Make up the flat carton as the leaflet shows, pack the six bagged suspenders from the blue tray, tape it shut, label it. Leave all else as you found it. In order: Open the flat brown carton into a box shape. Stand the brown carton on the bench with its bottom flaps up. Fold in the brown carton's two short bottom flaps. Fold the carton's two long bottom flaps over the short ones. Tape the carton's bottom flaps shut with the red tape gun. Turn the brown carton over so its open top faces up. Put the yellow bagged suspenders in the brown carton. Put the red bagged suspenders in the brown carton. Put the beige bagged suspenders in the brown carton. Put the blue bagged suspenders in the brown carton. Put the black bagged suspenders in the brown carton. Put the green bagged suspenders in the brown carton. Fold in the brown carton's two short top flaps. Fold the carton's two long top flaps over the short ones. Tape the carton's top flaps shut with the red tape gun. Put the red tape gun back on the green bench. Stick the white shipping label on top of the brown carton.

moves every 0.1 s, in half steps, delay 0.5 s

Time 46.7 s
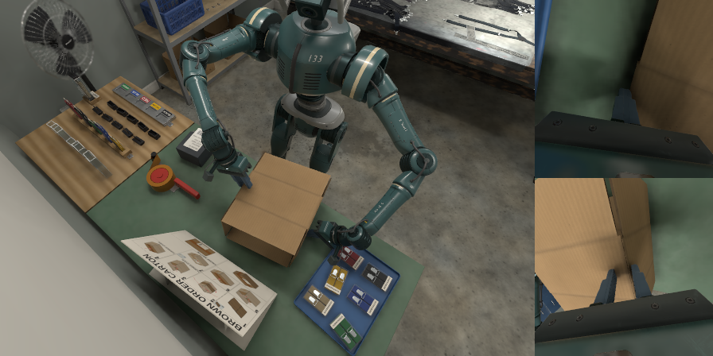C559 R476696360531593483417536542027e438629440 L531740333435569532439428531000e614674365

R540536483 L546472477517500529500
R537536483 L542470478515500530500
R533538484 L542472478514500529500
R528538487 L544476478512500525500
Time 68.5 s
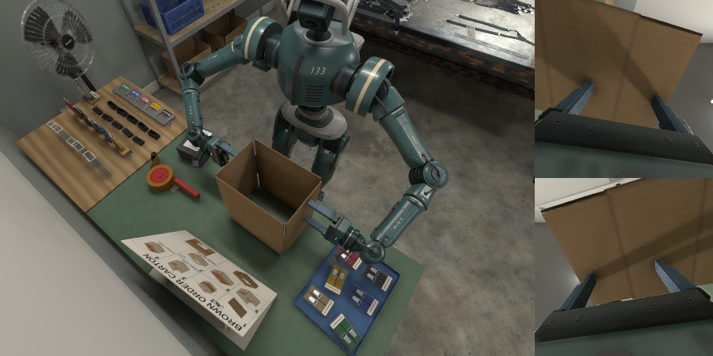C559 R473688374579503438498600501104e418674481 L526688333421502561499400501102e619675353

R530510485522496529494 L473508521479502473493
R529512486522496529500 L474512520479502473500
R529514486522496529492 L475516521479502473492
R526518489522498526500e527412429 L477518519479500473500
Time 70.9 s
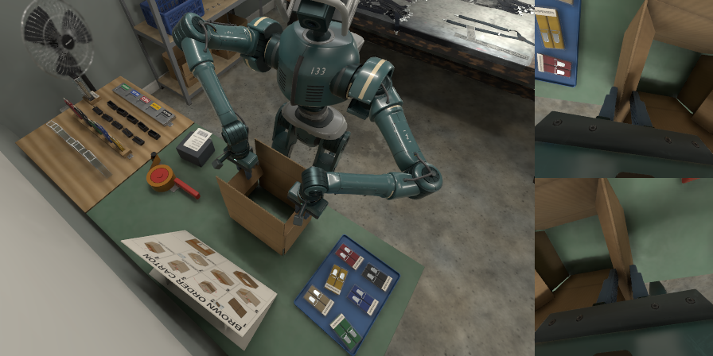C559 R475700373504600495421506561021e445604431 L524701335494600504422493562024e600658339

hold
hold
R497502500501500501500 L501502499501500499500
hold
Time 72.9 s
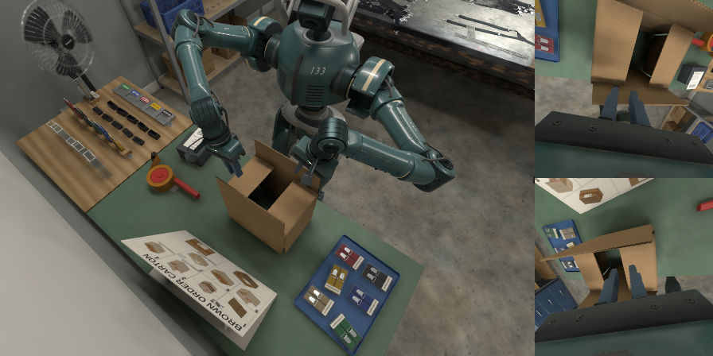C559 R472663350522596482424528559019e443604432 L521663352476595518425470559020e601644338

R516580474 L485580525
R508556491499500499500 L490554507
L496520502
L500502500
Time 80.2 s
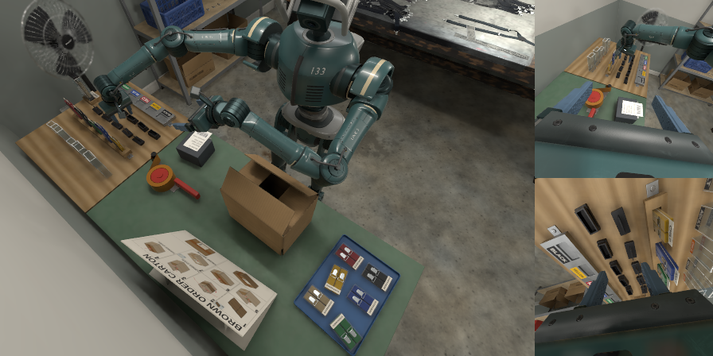C559 R336708458476594524430500428059e411640484 L434649397422544545550500587105e539657349

B500512503
B500516504
B500520505
B501524506
B501527507
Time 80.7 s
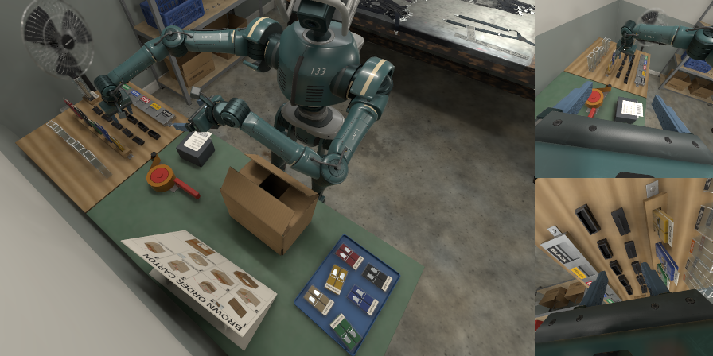C559 R336708458476594524430500428059e412640483 L435649397422544545550500587105e540657348

B500530508
B500532508
B500534508
B500536509
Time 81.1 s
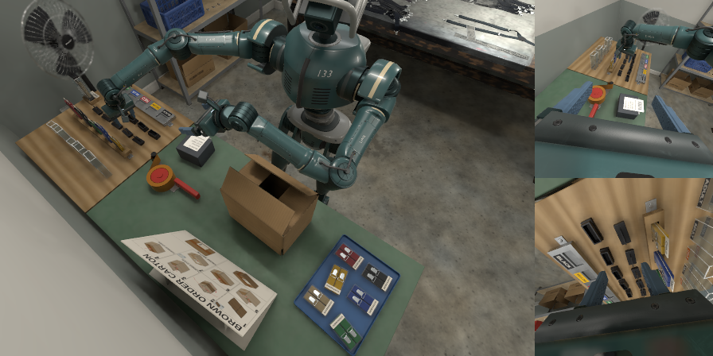C559 R340708453476594523431500428059e417640478 L439649393422544544549500587105e546657344

B500538510
B501540510
B501540510
B500540510
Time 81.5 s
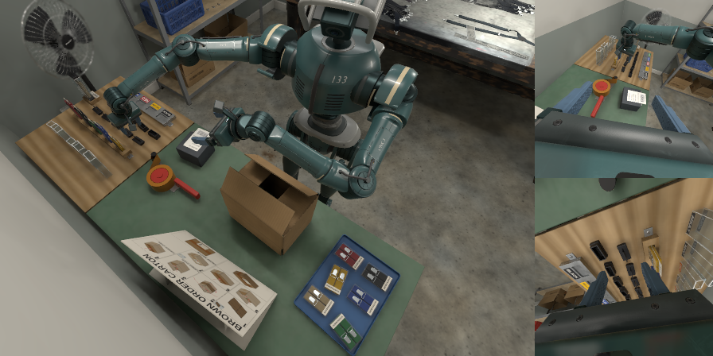C559 R351708440475594523433500426059e426640468 L452649382421544542547500588105e558657337

B500539510
B500539510
B500538509
B500536509
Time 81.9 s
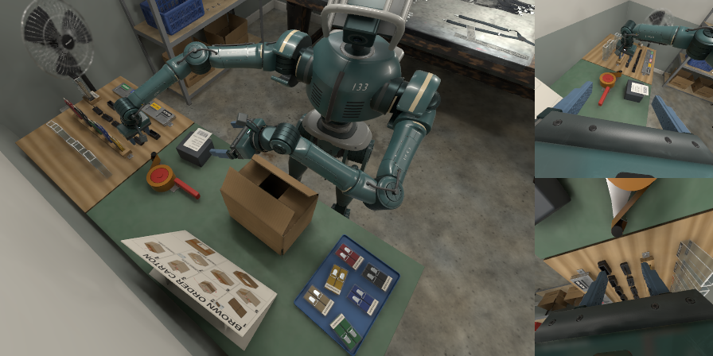C559 R364708425474594522435500424059e438640455 L466649370419544540544500590105e574657328

B500533509
B500531508
B500529507
B501525506
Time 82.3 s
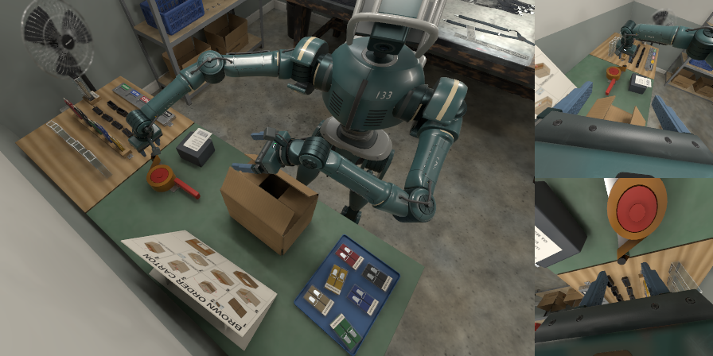C559 R379708410474594521437500422059e452640442 L482649358418544537542500591105e591657319

B501522506
B500518505
B500514504
B500510502
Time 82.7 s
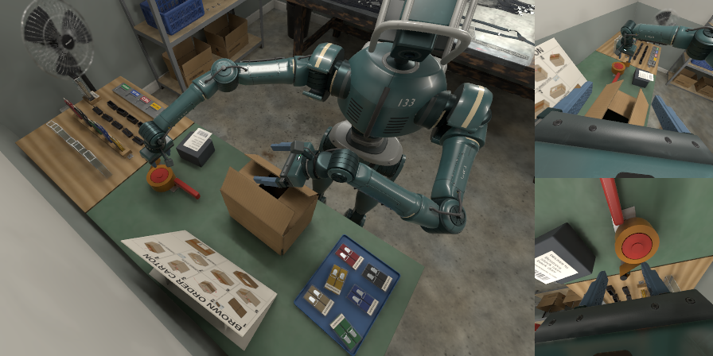C559 R392708397473594521439500421059e464640431 L496649348417544535539500592105e607657312

R499502501 B500506501
hold
hold
R501528493 L503528494500498500500
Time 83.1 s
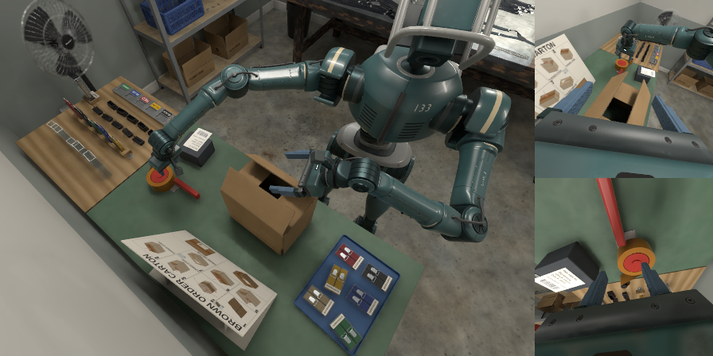C559 R399708389473594520440500420059e472640424 L505649342417544534538500593105e617657307

R504556487 L508556488
R504572487 L507574490500498500500
R503568494 L503570494
R500546500 L499546501
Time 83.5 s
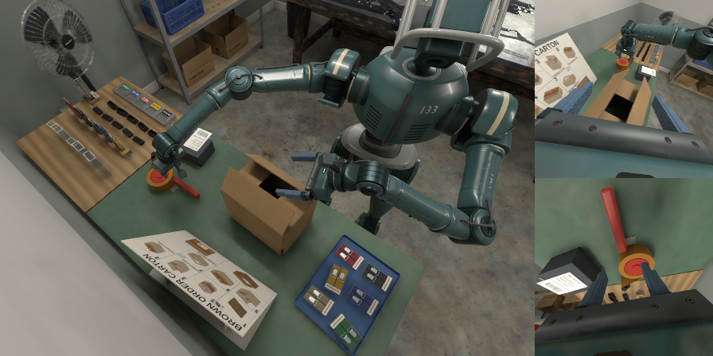C559 R403708386473594520441500420059e474640422 L509649339417544534537500593105e620657306

hold
hold
R501498499
hold
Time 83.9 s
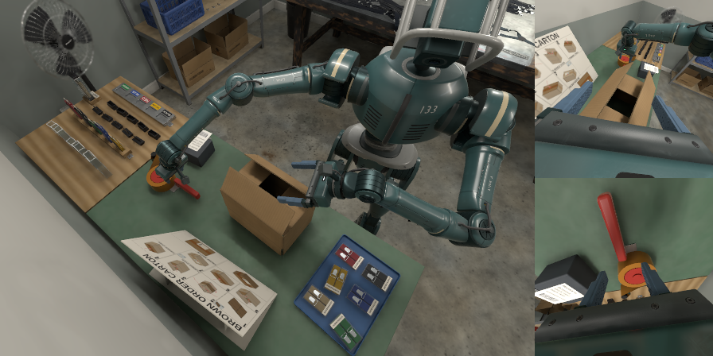C559 R403715385473594520441500420059e475645418 L510656338416544533536500593105e623662306

L500500500
R500506503505500507500 L500518500
R499516507512500516500 L500548500
R498524509518500525500 L501568499
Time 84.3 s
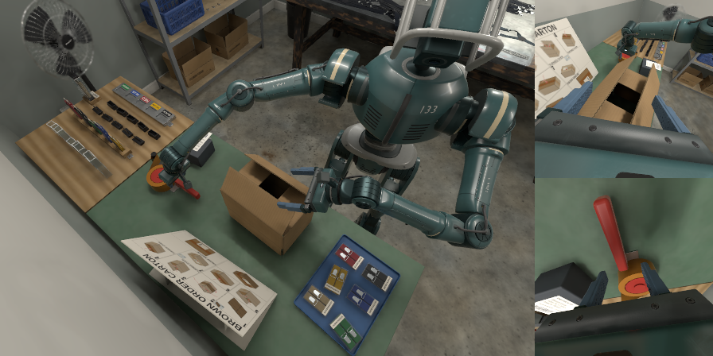C559 R403723385473594520441500420059e475648417 L510664338416544532536500593105e624666306

R499526507521500527500 L501566499
R499528507520500526497e505520491 L500558500
R497530506517498523500e505528488 L500554500
R496536507514500521491e506534481 L499554499
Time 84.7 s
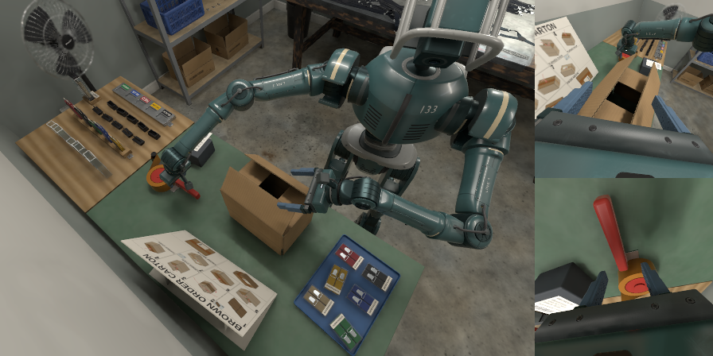C559 R403724385470593522441500420059e475648417 L510666338416544532536500593105e624666307

R497540503512500516500e512534478 L499550499
R499540501509500511494 L499546499
R497536500507500510500 L499542499
R497524500505500507500 L500536497
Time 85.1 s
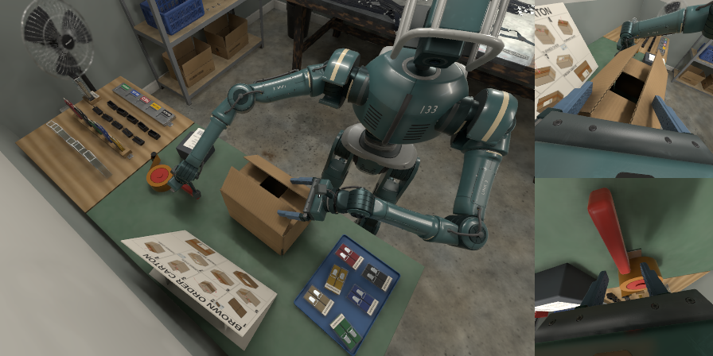C559 R403729387453581535441500420056e475650415 L510678338416543532536500593105e626673308

hold
L501524499
hold
R499502499500500500460
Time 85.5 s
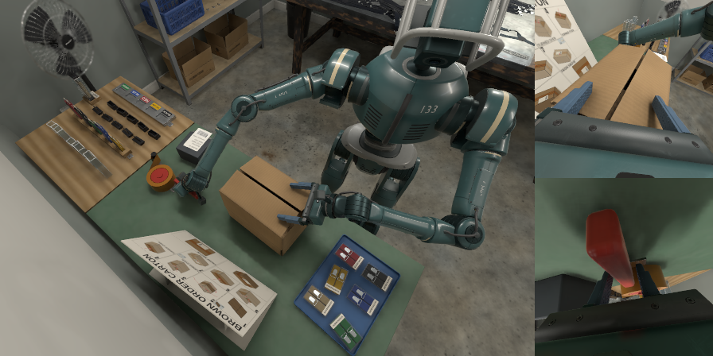C559 R403737387445573541441500419042e477657411 L510685338415542533536501593105e628677310

R499502499500500500460
R500502500500500500460
hold
hold
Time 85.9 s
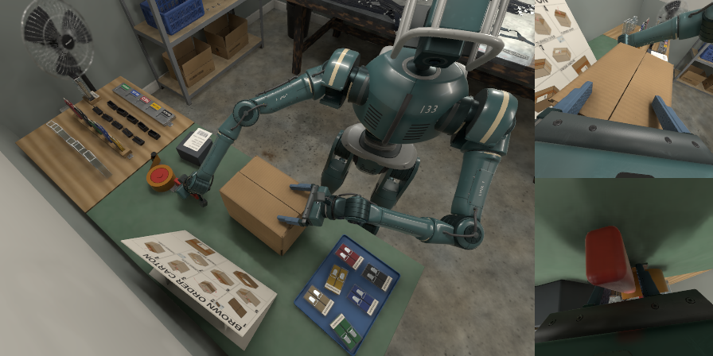C559 R402739387443571542441500419042e479660409 L510687338415541533536501593105e628679310

R497502500
hold
hold
hold
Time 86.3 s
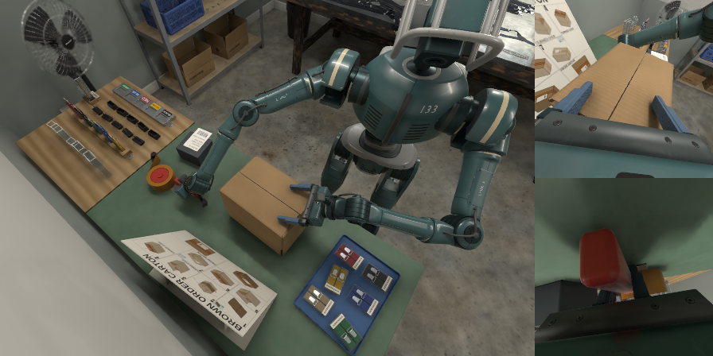C559 R402739387443571541441499419022e479660409 L510687338415542533536500593105e628679310

hold
hold
hold
R496504499
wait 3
R499470499
R498438496499500501500
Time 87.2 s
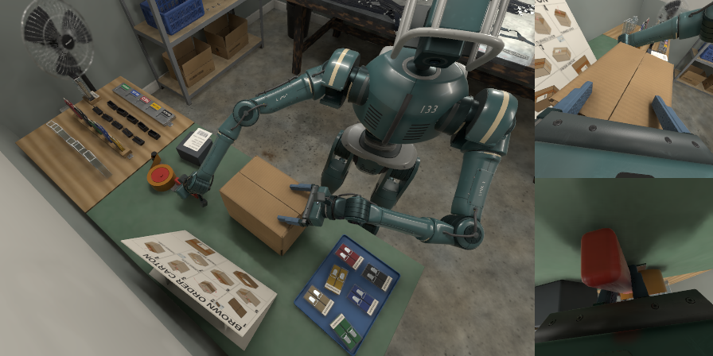C559 R402739387443571541441500419022e479660409 L510687338415542533536500593105e628679310

R495424485492504506500
R499432472483508509500
R497442459475512510500
R497448456469514510500
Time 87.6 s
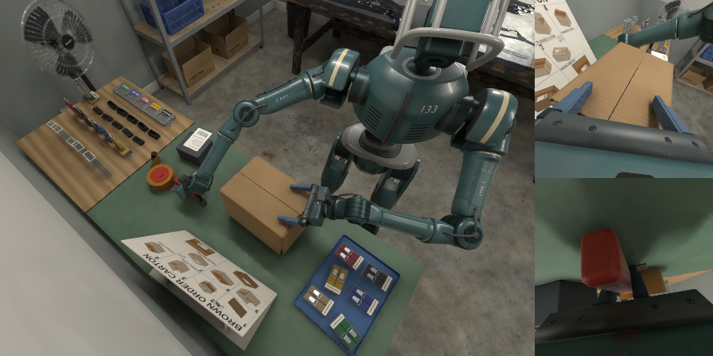C559 R402739387443571542441500420022e479660408 L510687338415542533536500593105e628679310

R499452453466516510500
R504452455468516511500
R507450457468516511500
R510448460466516510500
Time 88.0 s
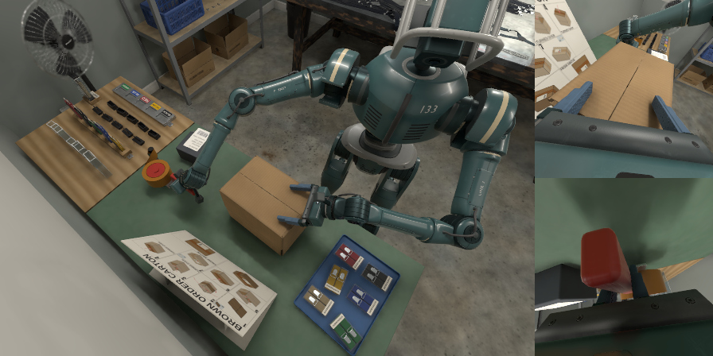C559 R402726384443573538439493421022e476651414 L510687338415542533536500593105e628679310

R513446465466516507500
R517446467468516506500
R522444474466516504500
R524444476468516503500
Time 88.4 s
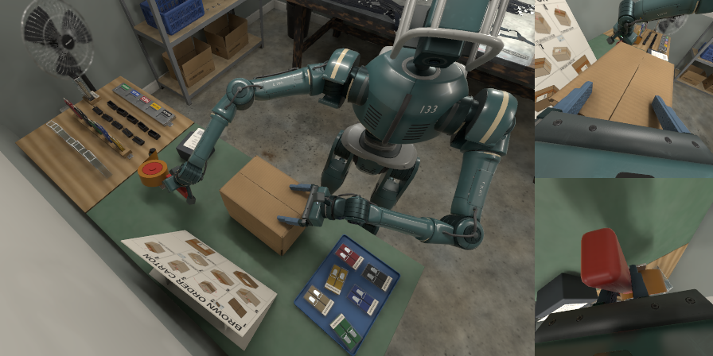C559 R402717377443577528432474431022e475646417 L510687338415542533536500593105e628679310

R528446485468516503500
R532446486467516500500
R534446493467518500500
R535446494467518500500
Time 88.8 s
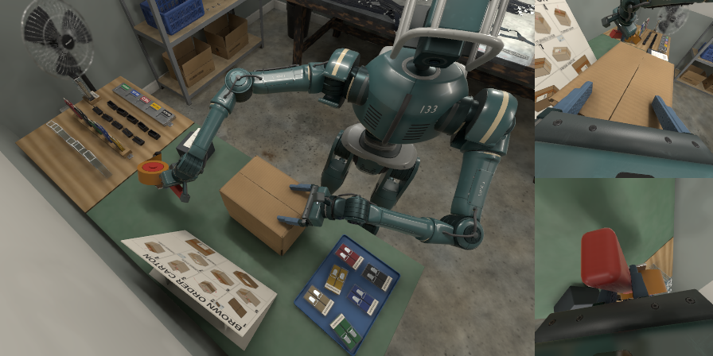C559 R405705368441580514426454451022e474641422 L510687338415542533536500593105e628679310

R537450498469516499500
R538452503469516496500
R538452505467516494500
R541454508467518494500
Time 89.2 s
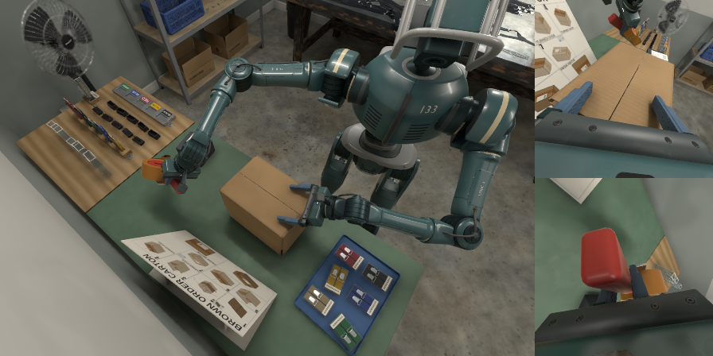C559 R411694364442581501421444474022e474638431 L510687338415542533536500593105e628679310

R542456511470518494500
R543456512470516491500
R542456514468516490500
R543460518468516490500
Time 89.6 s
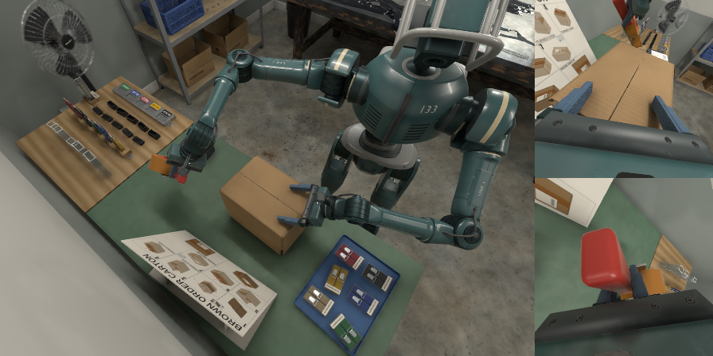C559 R419684364443581488418443498022e475637442 L510687338415542533536500593105e628679310

R545462519470516489500
R545462519470516489500
R543462521471516487500
R545462522471516487500
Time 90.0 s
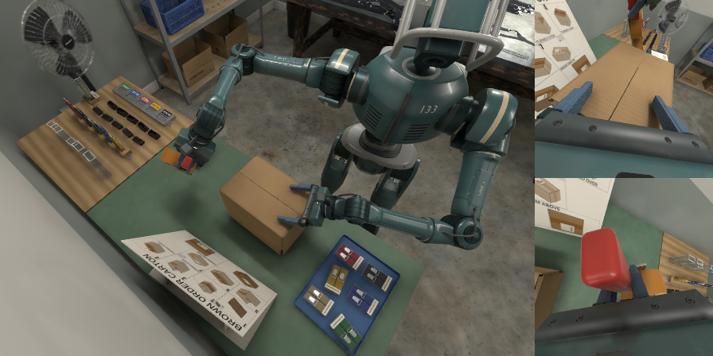C559 R428674366446580475416450522022e477638452 L510687338415542533536500593105e628679310

R543464524471514484500
R545466525471514484500
R545466525472514483500e524530536
R541468524474514484500
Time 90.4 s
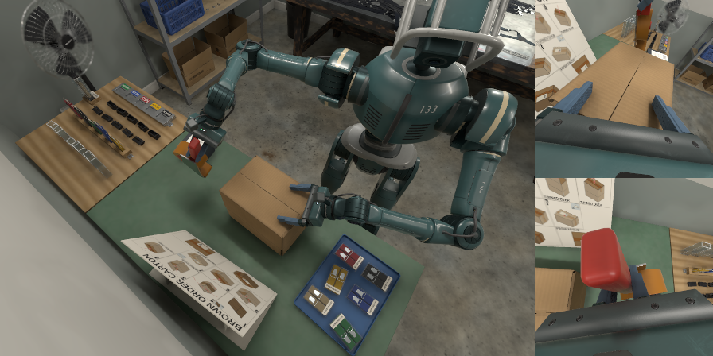C559 R437667370449578464416463540022e480641462 L510687338415542533536500593105e628679310

R523480513483508489500
hold
hold
R499500499
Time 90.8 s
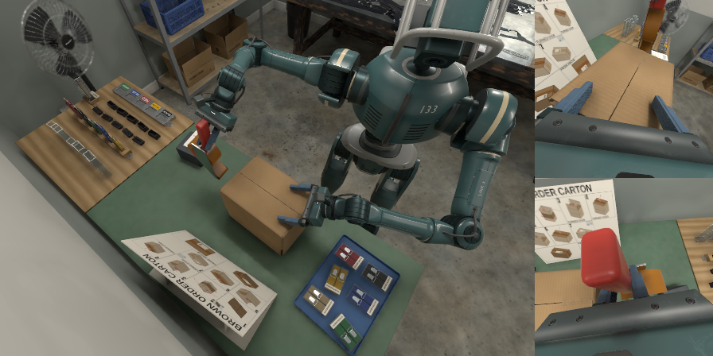C559 R448659375453574451419486557022e485645471 L510687338415542533536500593105e628679310

hold
hold
hold
R514500488 L499522499
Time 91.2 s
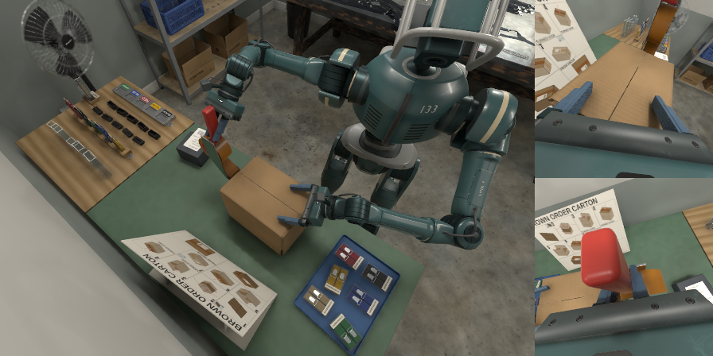C559 R453655379456570445422501563022e488649475 L510687338415542533536500593105e628679310

R529502475 L498526496
R534502469501502501500 L498528496500502494500
R531504472
R519502482
hold
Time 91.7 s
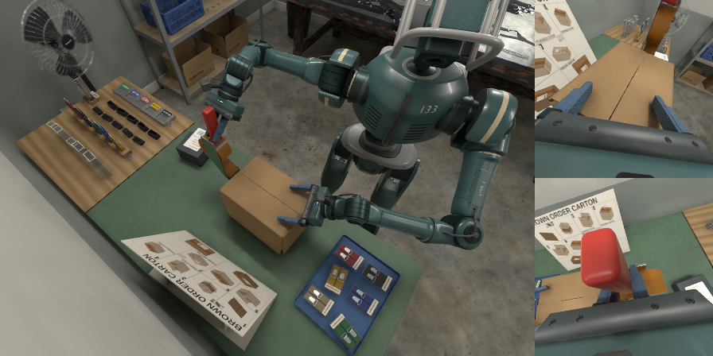C559 R453655378456571445422500563022e488649475 L510687338415542533536500593105e628679310

hold
hold
R514484485499498499500
R523468478504498504500
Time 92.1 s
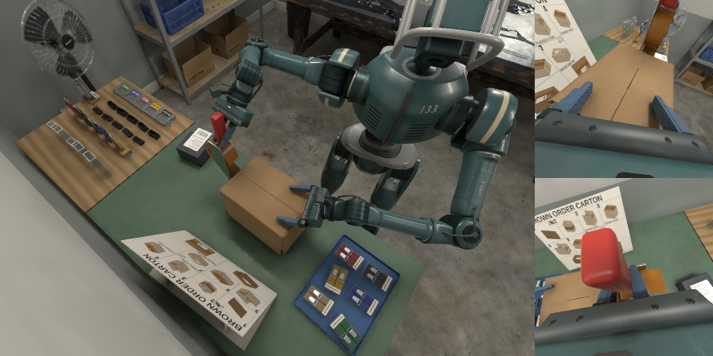C559 R460656373453571447423497564022e486646472 L509687338415541534537500593105e628679311

R530460473506498508500
R531464472507498510500
R533468470507498510500
R533468467509498511500
R534470469508498512500
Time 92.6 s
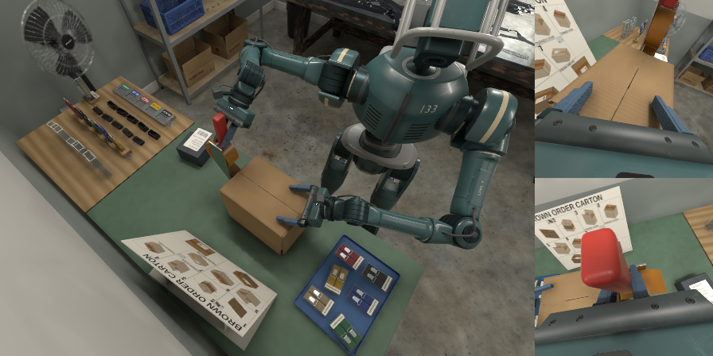C559 R460655373452571448424496564022e484645470 L509687338415541534537500593105e628679311

R534472469508498512500
R531476472507498510500
R527482473506498508500
R526488475505500507500e498468463
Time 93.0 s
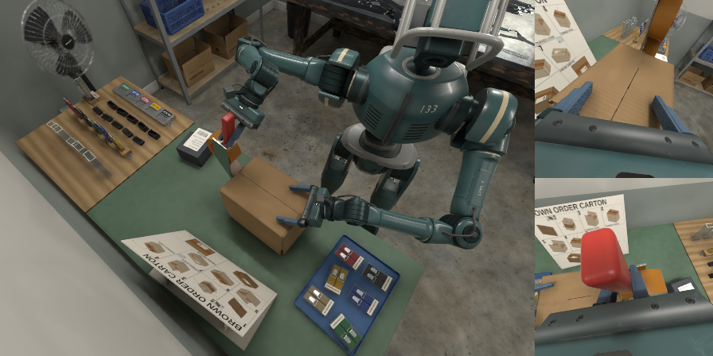C559 R465648369445570454425482563022e480638460 L509687338415541533537500593105e628679311

R522492479506500508500
R520494481507498507500
R518498481507498507500
R516500482506500508500
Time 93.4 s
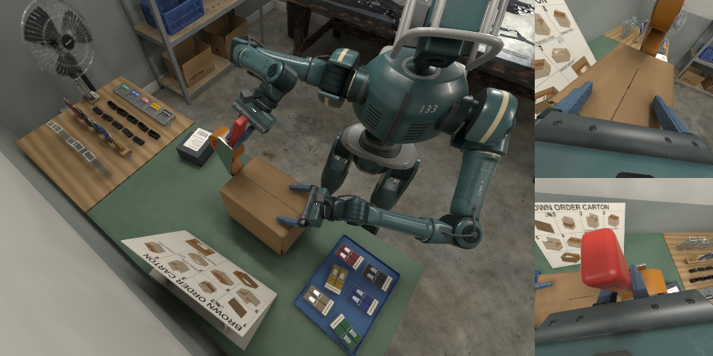C559 R472642363435566462428464560022e477630448 L509687338415541534537500593105e628679311

R515500484506500508500
R518502484507500510500
R518504484509500508500
R516506482507500507500e506480470
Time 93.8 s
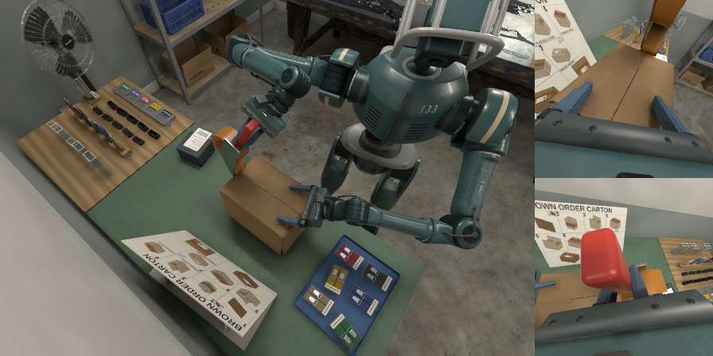C559 R477640360431563465431457558022e477624440 L509687338415541533537500593105e628679311

R515506484505500507500e507478474
R514508485505500507500e508478477
R514510488506500505500e508480477
R514512488506500505500e509480478
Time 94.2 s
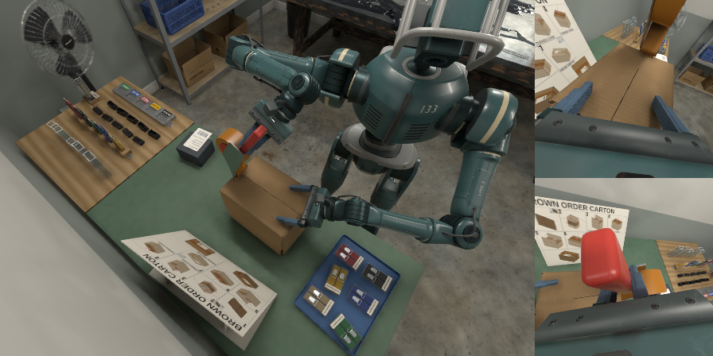C559 R481640356429562467432452556022e477621433 L509687338415541533537500593105e628679311

R511514488504500504500e509482481
R505512491
hold
hold
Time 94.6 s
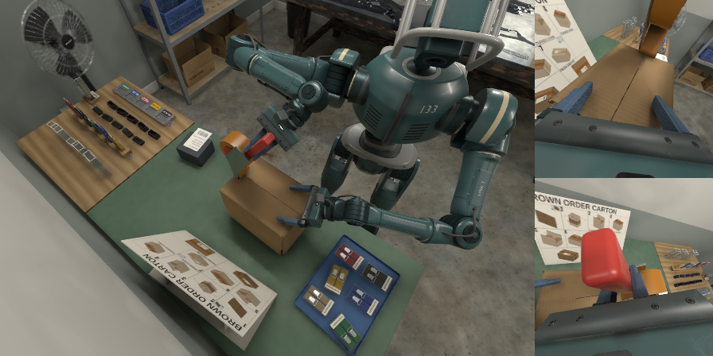C559 R485642353425559470435446554022e478617427 L509687338415541534537500593105e628679311

hold
R497508497 L500512497
Re500494508 L503498503497498492500
L520496529498492493500
